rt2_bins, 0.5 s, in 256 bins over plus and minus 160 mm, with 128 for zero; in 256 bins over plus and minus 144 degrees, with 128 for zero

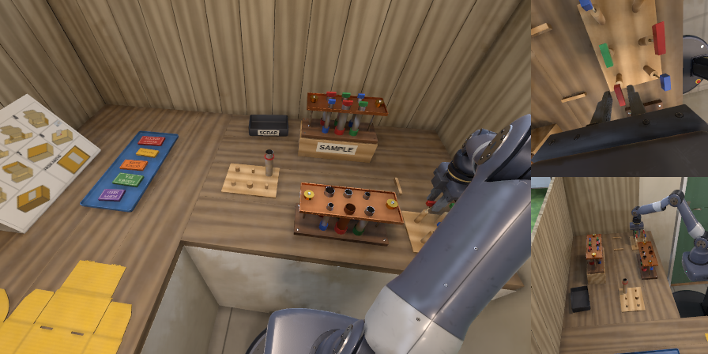R 515 -277 120, 0 0 -100, -100 -3 0, 30. Base. Camera 19 165 702, 66 11 -74, 17 -99 0

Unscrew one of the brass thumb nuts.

0 128 128 141 128 128 126 165 128 128 128
